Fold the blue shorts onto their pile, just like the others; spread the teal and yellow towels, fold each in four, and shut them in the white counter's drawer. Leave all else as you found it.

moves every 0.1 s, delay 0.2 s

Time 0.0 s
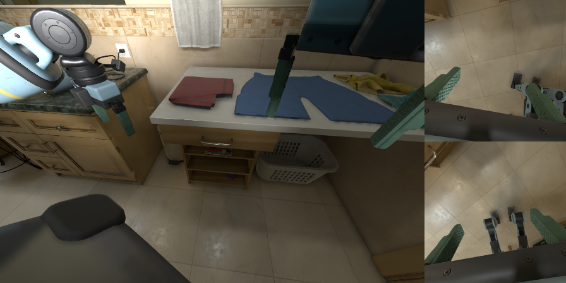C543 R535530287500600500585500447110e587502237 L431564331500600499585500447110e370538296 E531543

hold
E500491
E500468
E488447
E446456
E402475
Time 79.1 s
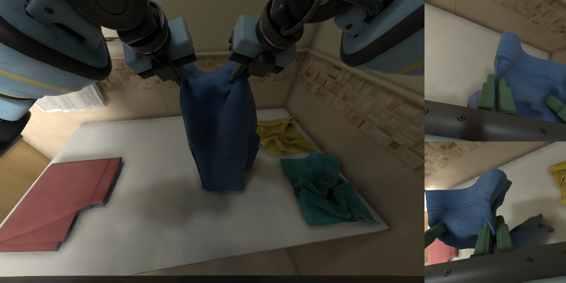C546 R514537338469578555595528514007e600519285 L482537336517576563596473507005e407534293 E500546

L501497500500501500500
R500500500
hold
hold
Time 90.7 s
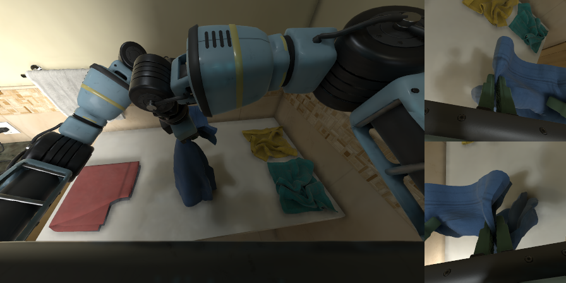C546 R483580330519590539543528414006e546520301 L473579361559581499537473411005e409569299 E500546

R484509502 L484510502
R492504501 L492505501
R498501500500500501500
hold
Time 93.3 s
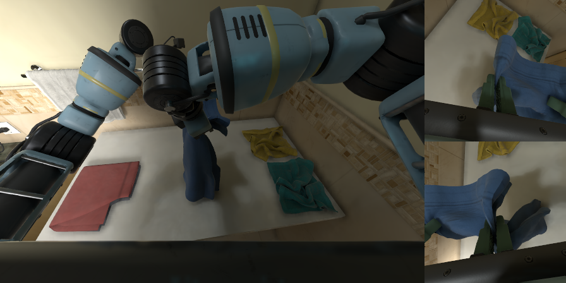C546 R497568331521582553541542419006e561511299 L487562361558581513538487408005e416560303 E500546

R521480500506501499500 L521474499507499500500
R521480500507501500500 L521473499507499500500
R521479501507501500500 L520473499507499500500
R521479501507501500500 L520472498507499501500
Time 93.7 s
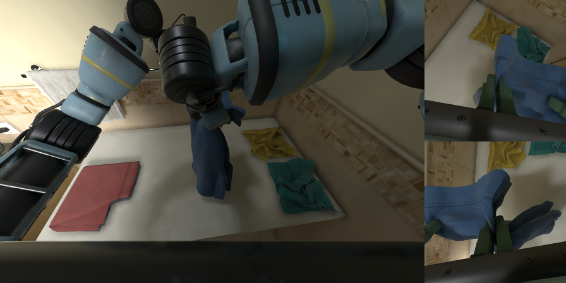C546 R507559331523576561541549423006e570506295 L496551360558579521539496408005e422554305 E500546

R520480501507501500500 L519472498507499501500
R519480501507501500500 L518473499506499500500
R515484501506501500500 L515478499505499500500
R511488501505501500500 L510484499504499500500
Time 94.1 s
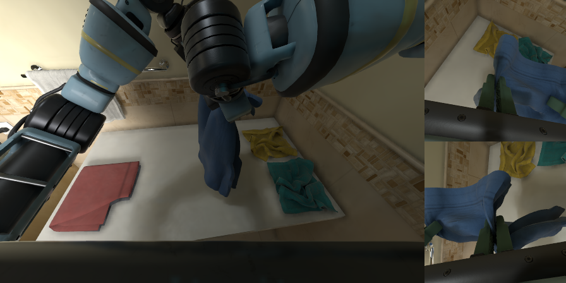C546 R515550332523569568540557428006e579502292 L504539360557577530541506409005e428546306 E500546

R506494501e505495495 L505491499
R501498500 Le498495500
hold
hold
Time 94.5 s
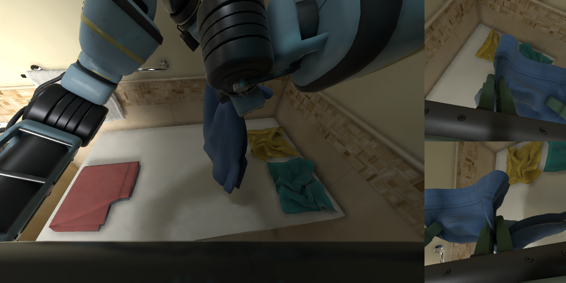C546 R519547332524566571540560431006e582500289 L507534359556576533541509409005e430543306 E500546

hold
hold
hold
hold
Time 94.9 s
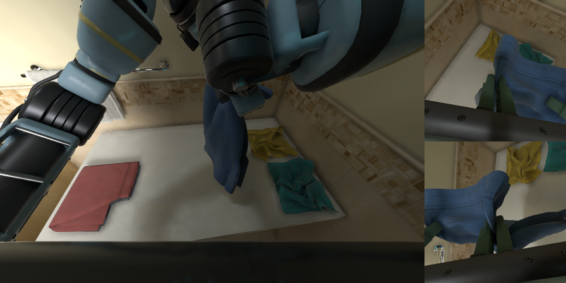C546 R518547332524566571540560431006e581500289 L507534359556576533541509409005e429543306 E500546

hold
hold
hold
hold
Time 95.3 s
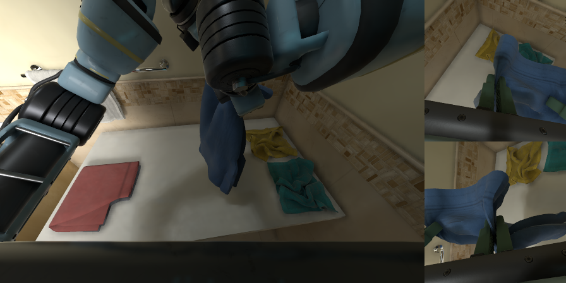C546 R518547332524566571540560431006e581500289 L507534359556576533541509409005e429543306 E500546

hold
hold
hold
hold
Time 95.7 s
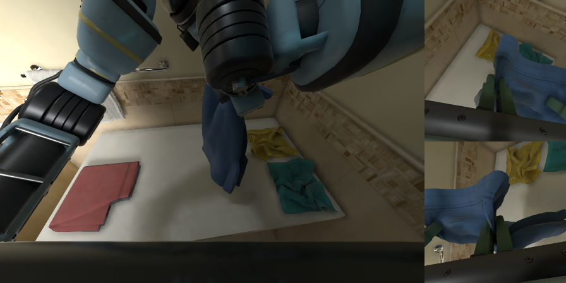C546 R518547332524566571540560431006e581500289 L507534359556576533541509409005e429543306 E500546

hold
hold
hold
hold
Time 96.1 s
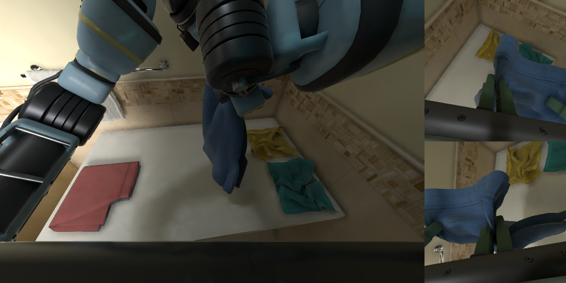C546 R518547332524566571540560431006e581500289 L507534359556576533541509409005e429543306 E500546

hold
hold
hold
hold
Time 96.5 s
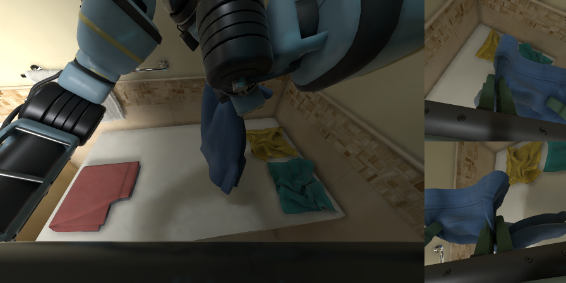C546 R518547332524566571540560431006e581500289 L507534359556576533541509409005e429543306 E500546

hold
hold
hold
hold
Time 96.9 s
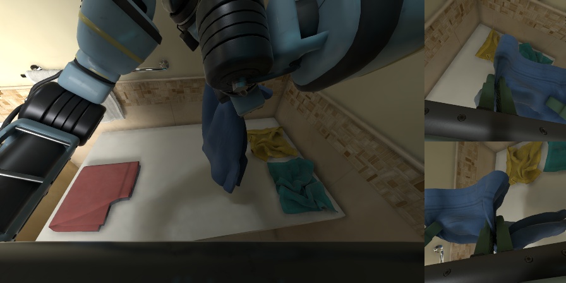C546 R518547332524566571540560431006e581500289 L507534359556576533541509409005e429543306 E500546

hold
hold
hold
hold
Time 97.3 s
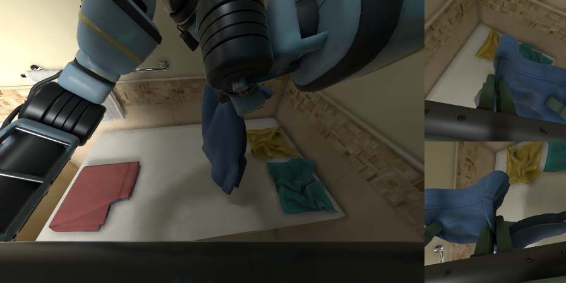C546 R518547332524566571540560431006e581500289 L507534359556576533541509409005e429543306 E500546

hold
hold
hold
hold
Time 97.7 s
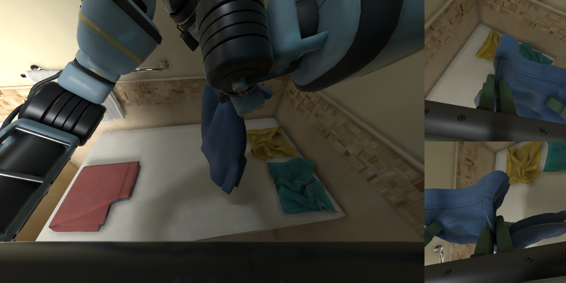C546 R518547332524566571540560431006e581500289 L507534359556576533541509409005e429543306 E500546

hold
hold
hold
hold
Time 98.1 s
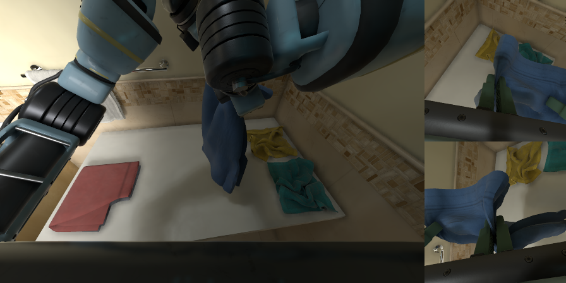C546 R518547332524566571540560431006e581500289 L507534359556576533541509409005e429543306 E500546

hold
hold
hold
hold
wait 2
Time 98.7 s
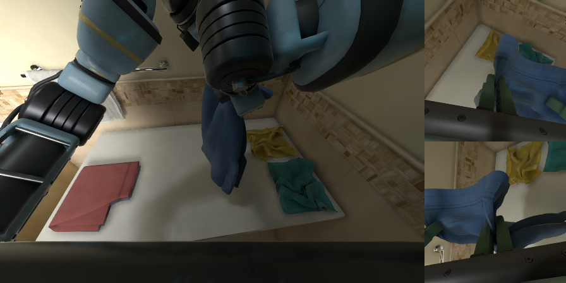C546 R518547332524566571540560431006e581500289 L507534359556576533541509409005e429543306 E500546

hold
R500505499 L500505499501500500500
R500511498500499501500 L500511498
R498517498 L498518499
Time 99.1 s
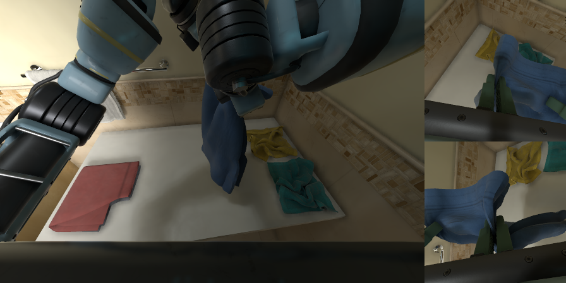C546 R518547332524566571539560431006e581500290 L507534359556576533541509409005e429543306 E500546

R497521498500499502500 L497520498501500501500
R495522498500499502500 L496521499
R494520498500499501500 L495520500
R492518500499499501500 L493519501
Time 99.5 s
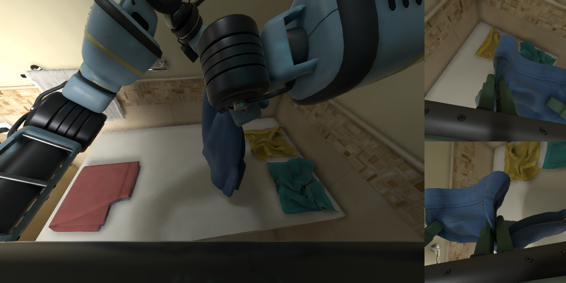C546 R518555331521567571539561431006e581504292 L506542358556576534541510410005e426550306 E500546

R490518502499499501500 L490519502499500501500
R487517504499499501500 L487517504
R485516505499499501500 L485516506499500501500
R483515507498499501500 L483516508499500501500
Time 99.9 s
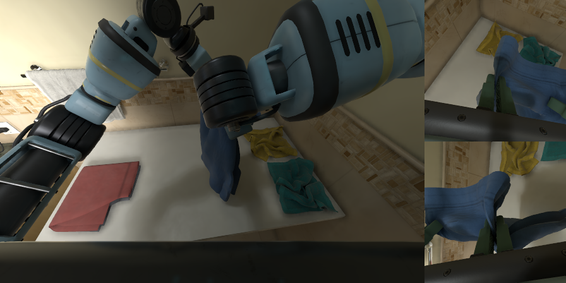C546 R514564331520568571540561431006e577508296 L503551359555577533541510409005e422556305 E500546

R481514507 L482516508498500501500
R481514507499500501500 L481515508
R481514507499500502500 L481515508499501501500
R481514507498499502500 L481515508499501501500
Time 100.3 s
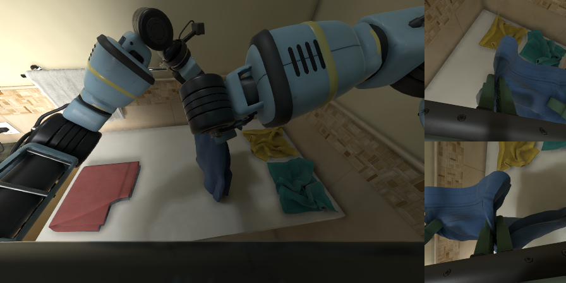C546 R506570334518569570540560430006e569513299 L495558363554578532541509409005e417559304 E500546

R481513506 L481515507498500501500
R482513505498499501500 L482515506498500501500
R482513504498499501500e484506502 L482515506498500501500
R482513504498499501500 L483515505498500500500
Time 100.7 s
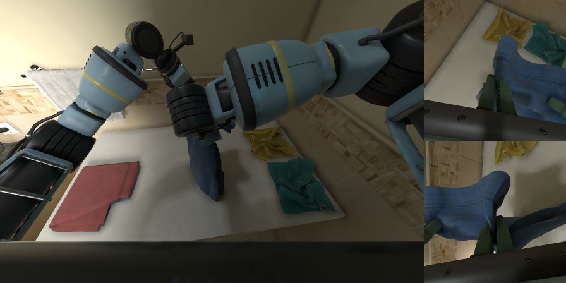C546 R498577338516571568539559429006e562517301 L487565366553579529540507409005e413563302 E500546

R483513504497499501500 L483515504498500500500
R483514504497499501500 L482516505497500501500
R482513503497499501500 L483514505
R482512503497499501500 L482515505498500501500
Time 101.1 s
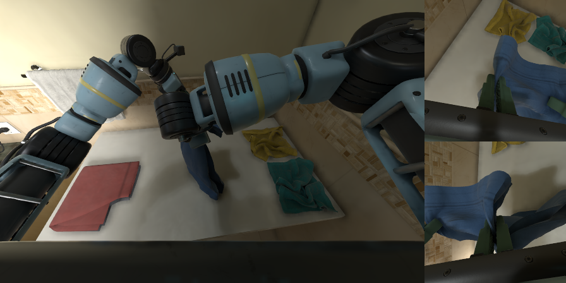C546 R490583340515575565540556427006e555521302 L480572368553581527540504408005e410565300 E500546

R482512503497499501500 L482514504497501501500
R482511503498499501500 L482514504497501500500
R482512503498499501500 L482514504498500500500
R481511503497499501500 L481514504498500501500
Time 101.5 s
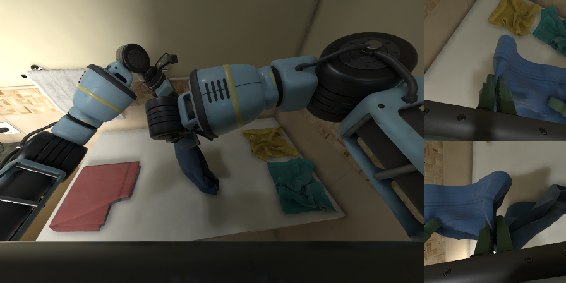C546 R482588341513577562540553425006e548526303 L472578370552582523539501408005e407567299 E500546

R482510502497499501500 L482513504498500501500
R485508501 L486511503498500500500
R489506501499500501500 L490508502498500500500
L494504501
